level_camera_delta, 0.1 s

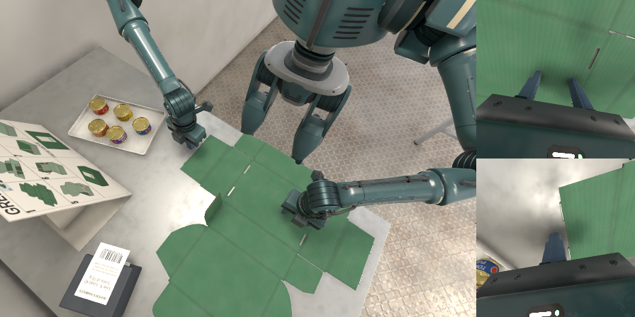R -117 654 361, 0 100 -1, 83 -1 -56, 0. L 209 656 130, 0 100 -1, 83 0 -56, 56. Base. Camera 670, 6 90 43, 100 -6 0

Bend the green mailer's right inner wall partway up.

R499508499500500500501 L500514500500500500501 B500500500
